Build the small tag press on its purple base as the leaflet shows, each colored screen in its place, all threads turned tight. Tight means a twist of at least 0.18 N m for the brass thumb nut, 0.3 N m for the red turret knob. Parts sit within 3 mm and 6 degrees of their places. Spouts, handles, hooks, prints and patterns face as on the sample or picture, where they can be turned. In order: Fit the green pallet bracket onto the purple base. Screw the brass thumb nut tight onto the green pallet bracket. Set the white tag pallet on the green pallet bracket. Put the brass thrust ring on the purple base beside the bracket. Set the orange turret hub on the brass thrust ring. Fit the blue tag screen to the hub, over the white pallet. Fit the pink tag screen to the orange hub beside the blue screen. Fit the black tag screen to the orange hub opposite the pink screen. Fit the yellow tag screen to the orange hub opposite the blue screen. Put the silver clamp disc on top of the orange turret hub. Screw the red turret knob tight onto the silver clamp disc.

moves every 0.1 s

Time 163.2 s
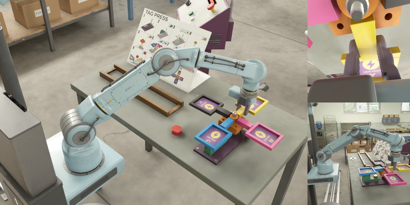C538 R590715511500600500428500570023e509653514

R500500500
hold
R500501500500500500514
hold
hold
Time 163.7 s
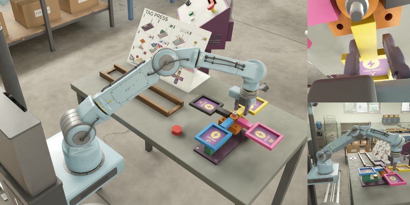C538 R590715511500600499428500570037e509653514

hold
hold
hold
R502492498
R503483497
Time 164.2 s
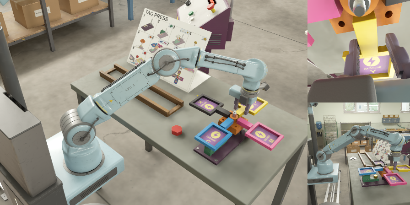C538 R591713511500600499428500570037e509653513

R498474499500499500500
R489471504500497500500
R473479511500494500500
R460490516500493500511
